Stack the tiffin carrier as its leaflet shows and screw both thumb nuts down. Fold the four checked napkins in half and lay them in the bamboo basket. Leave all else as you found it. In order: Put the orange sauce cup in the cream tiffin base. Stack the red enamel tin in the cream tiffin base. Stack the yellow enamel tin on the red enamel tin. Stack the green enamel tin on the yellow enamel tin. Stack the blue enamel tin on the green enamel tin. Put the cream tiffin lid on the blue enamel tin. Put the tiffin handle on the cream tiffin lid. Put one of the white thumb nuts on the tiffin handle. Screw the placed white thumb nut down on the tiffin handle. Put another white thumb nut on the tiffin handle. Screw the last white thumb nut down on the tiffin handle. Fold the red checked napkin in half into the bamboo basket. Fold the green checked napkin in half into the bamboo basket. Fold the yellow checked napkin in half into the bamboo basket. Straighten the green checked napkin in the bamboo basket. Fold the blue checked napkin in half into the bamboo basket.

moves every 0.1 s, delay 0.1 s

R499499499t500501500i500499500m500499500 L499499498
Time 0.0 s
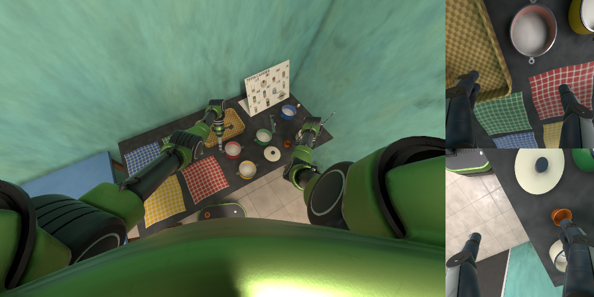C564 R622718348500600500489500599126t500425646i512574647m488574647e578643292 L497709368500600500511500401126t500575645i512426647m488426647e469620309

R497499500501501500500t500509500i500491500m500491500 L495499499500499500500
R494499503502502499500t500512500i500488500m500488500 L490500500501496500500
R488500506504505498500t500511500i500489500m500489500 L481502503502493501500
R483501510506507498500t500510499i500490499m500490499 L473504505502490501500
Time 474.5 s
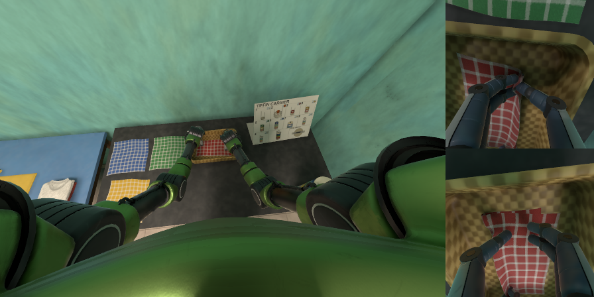C564 R510733368500600500511500401026t500478646i512520646m488521646e546651275 L463734376500600500489500599000t500502643i512489645m488490645e453646278

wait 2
R500500499
R500501499
R500502499
R500502499
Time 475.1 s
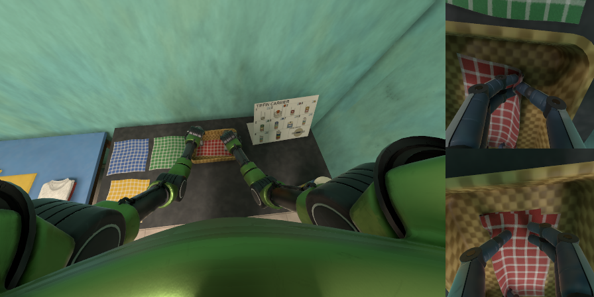C564 R510734368500600500511500401026t500478646i512520646m488521646e546651275 L463734376500600500489500599000t500502643i512489645m488490645e453646278

R500502499
R500502499
hold
R501502499
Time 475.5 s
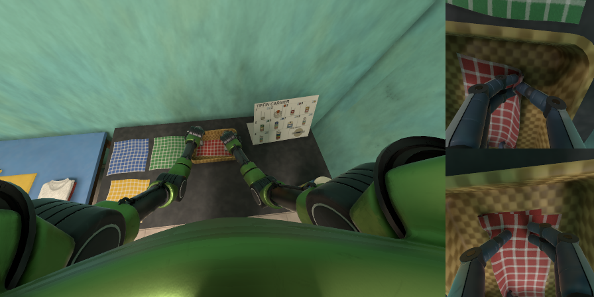C564 R510734368500600500510500401026t500478646i512520646m488521646e546651276 L463734376500600500489500599000t500502643i512489645m488490645e453646278

hold
R501502499
R500502499
R500499499
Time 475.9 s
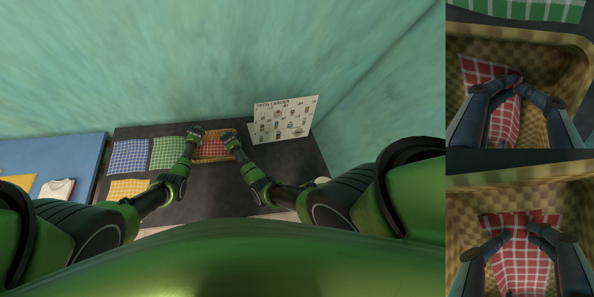C564 R510735368500600500510500401026t500478646i512520646m488521646e546651276 L463734376500600500489500599000t500502643i512489645m488490645e453646279

hold
Ri500501501
Rt500500499
hold
hold
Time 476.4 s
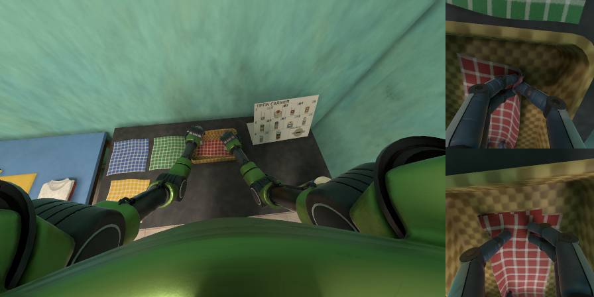C564 R510735368500600500511500401026t500478645i512521647m488521646e546651276 L463734376500600500489500599000t500502643i512489645m488490645e453646278

hold
Rt500500501i500501500
R501500501
R501500502
R501500504
R500500505
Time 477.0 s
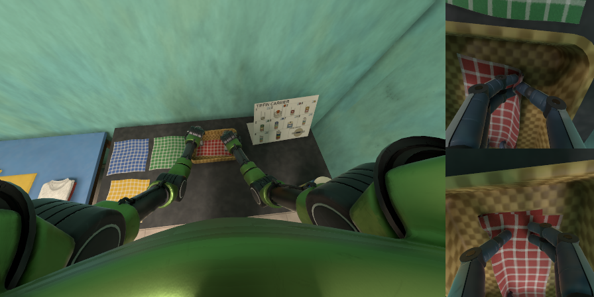C564 R510735369500600500511500401026t500478646i512521647m488521646e546651276 L463734376500600500489500599000t500502643i512489645m488490645e453646278

R500500505
R500500505
R501500505
R501500505i500499500
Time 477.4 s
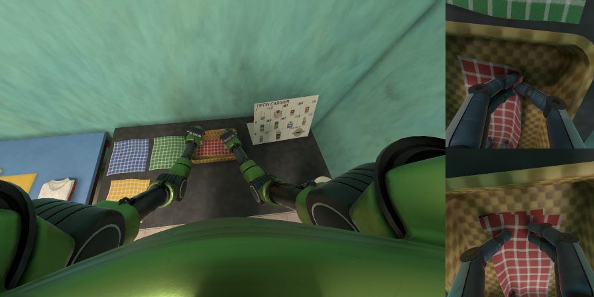C564 R510735371500600500511500401026t500478646i512522647m488521646e545650278 L463734376500600500489500599000t500502643i512489645m488490645e453646278

R500500504
hold
hold
hold
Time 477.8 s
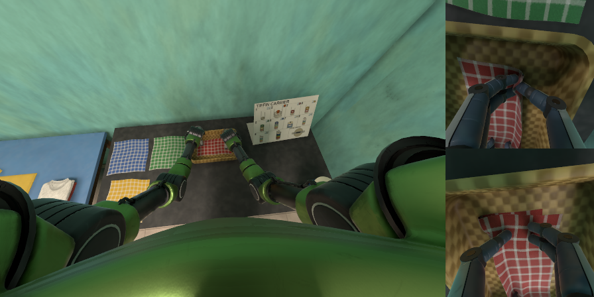C564 R510735372500600500511500401026t500478645i512521647m488521646e545650280 L463734376500600500489500599000t500502643i512489645m488490645e453646278

Rt500499499
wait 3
R500497499
R501495499t500501500i500498499m500498500
R503493499500500502500t500505499i500495499m500496499
R505492500500501503500t500506499m500495499
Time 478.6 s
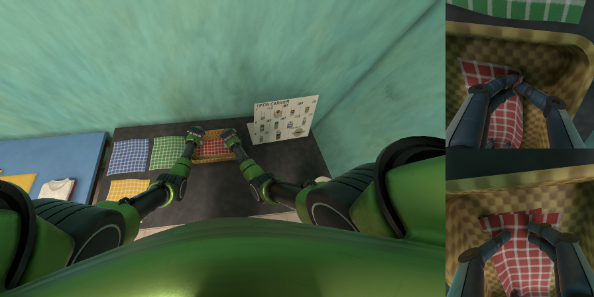C564 R510734371500600500510500401024t500479645i512519646m488519646e545650279 L463734376500600500489500599000t500502643i512489645m488490645e453646278

R504494500500501503500t500499501i500502501m500502501
R503496500m500503501
R501498499
hold
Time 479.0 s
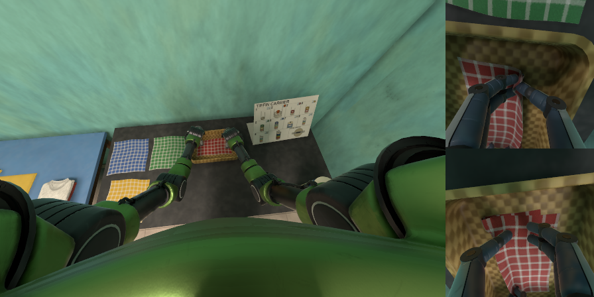C564 R511732372497600500510500400026t500478646i512521647m488520647e546650278 L463734376500600500489500599000t500502643i512489645m488490645e453646278

hold
R505499499499501503500t500496500i500504500m500504500
R510500499499502506500t500490500i500510500m500510500
R514500499499503509500t500491500
R515500500499504509500
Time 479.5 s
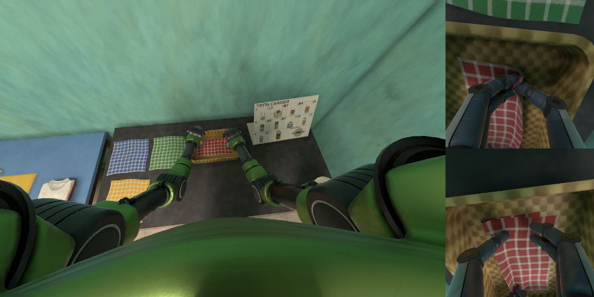C564 R514733372492600499508499400041t500470646i512528647m488528647e548651277 L463734376500600500489500599000t500502643i512489645m488490645e453646278

R511501500
R506503500
hold
R501502499500500501500
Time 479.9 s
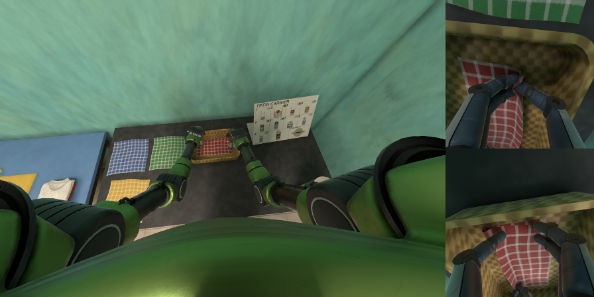C564 R516733372487599498505499400045t500468646i512531647m488530647e549651276 L463734376500600500489500599000t500502643i512489645m488490645e453646278

hold
hold
R500499499
hold
hold
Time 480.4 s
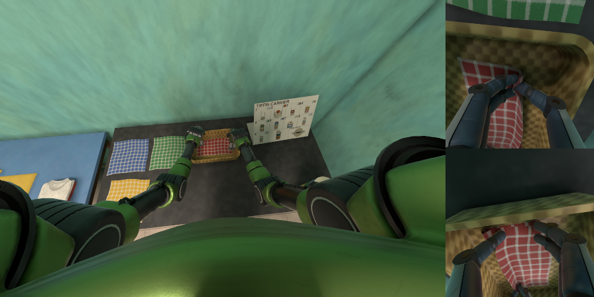C564 R516734372486599498505499400045t500468646i512531647m488530647e549651276 L463734376500600500489500599000t500502643i512489645m488490645e453646278

R499500500
R499502500499500500500
R499504500
R500505500
R500505499
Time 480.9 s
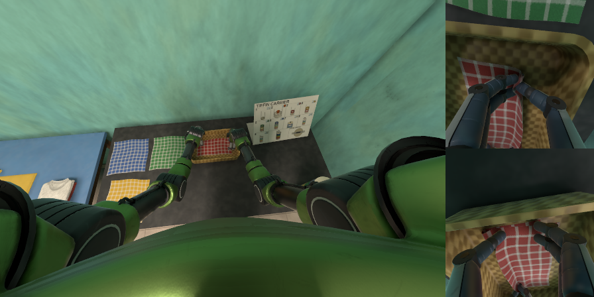C564 R516735372486599497505498400046t500468646i512531647m488530647e549651278 L463734376500600500489500599000t500502643i512489645m488490645e453646278

Ri500499500
R500503498
R500502499
hold
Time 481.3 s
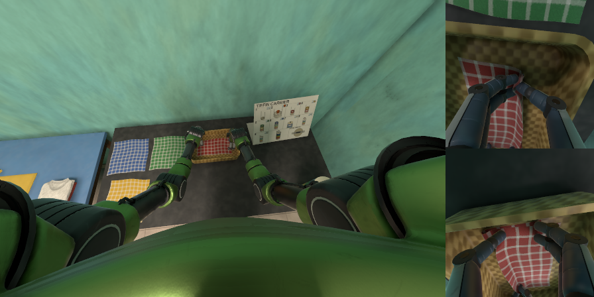C564 R516735373486599497505498400046t500468646i512531646m488530647e549651279 L463734376500600500489500599000t500502643i512489645m488490645e453646279

Ri500498500
R501502498500500500500
hold
Ri500497500
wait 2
Rt500491500i500505501m500508500
Rt500490500i500506501
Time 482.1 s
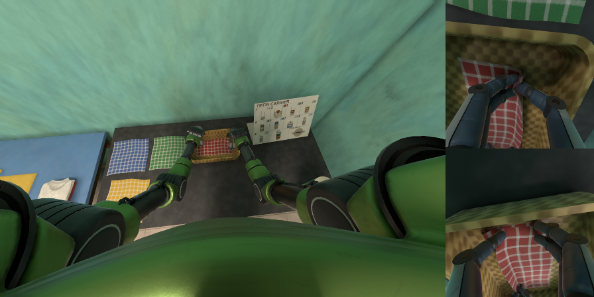C564 R516735373486599497505498400046t500468645i512532646m488531647e549651278 L463734376500600500489500599000t500502643i512489645m488490645e453646279

R500501498t500489500i500508501
Rt500494500i500508501
R500502497t500500499i500509501
Rt500502500i500508500
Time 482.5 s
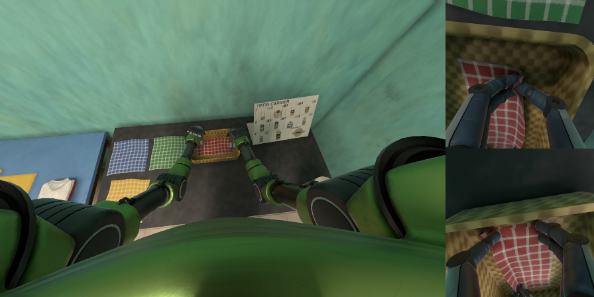C564 R516735373486599497505498400061t500458645i512535647m488538647e549651278 L463734376500600500489500599000t500502643i512489645m488490645e453646278

Ri500508500
hold
Rt500501500
hold
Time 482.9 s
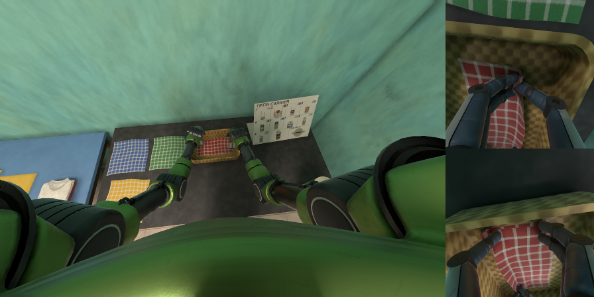C564 R516735373486599497505498400061t500461646i512539647m488538647e549651278 L463734376500600500489500599000t500502643i512489645m488490645e453646278

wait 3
Ri500503501
Rt500500501
hold
Ri500502501
hold
Rt500495500i500506501m500504500
Rt500487500i500514500m500510500
Rt500486500i500515500
Rt500487499i500515499
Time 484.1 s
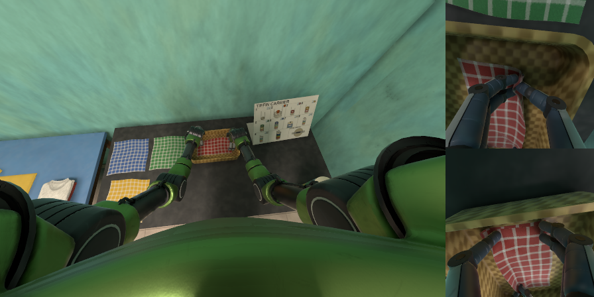C564 R516735373486599497505498400072t500455646i512543647m488544647e549651278 L463734376500600500489500599000t500502643i512489645m488490645e453646279

Ri500512499
Rt500494499i500507499
Rt500504500i500497500m500497500
Rt500515500i500487500m500490499
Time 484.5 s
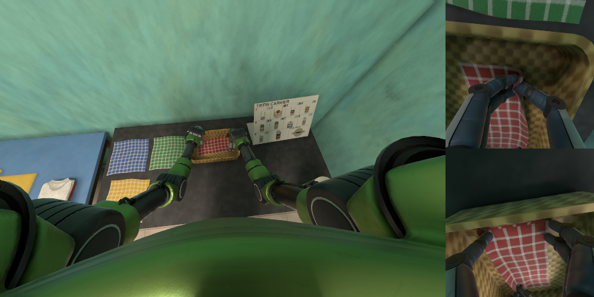C564 R516735372486599497505498400089t500445645i512556646m488547647e549651278 L463734376500600500489500599000t500502643i512489645m488490645e453646279

Rt500524499i500480500m500484499
R501502498t500524498i500480500m500484499
Ri500484499m500487499
Ri500487499m500491499
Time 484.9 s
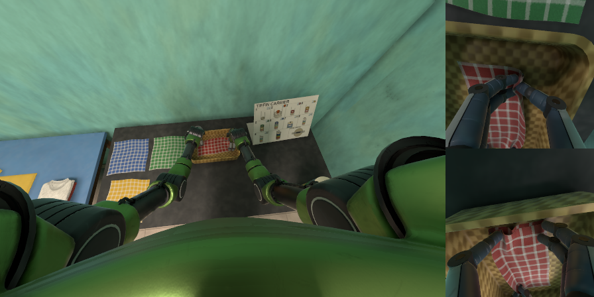C564 R516735372486599497505498400050t500469644i512541646m488532646e549651278 L463734376500600500489500599000t500502643i512489645m488490645e453646279

Rt500503500i500489500m500494500
Rt500500501
R500501499i500495501
Rt500499501
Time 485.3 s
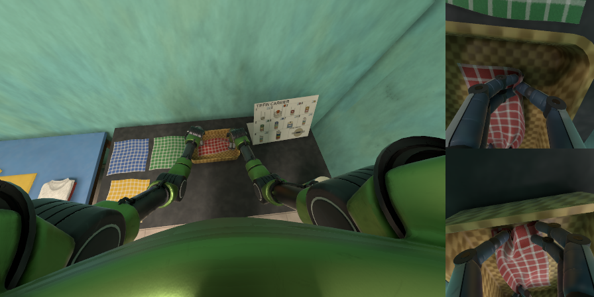C564 R516735372486599497505497400039t500473644i512533646m488524646e549651279 L463734376500600500489500599000t500502643i512489645m488490645e453646279

Rt500499501
Rt500499501m500500501
Ri500497500
Rt500498500m500501500
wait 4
R500498499
R500494498
R500489499
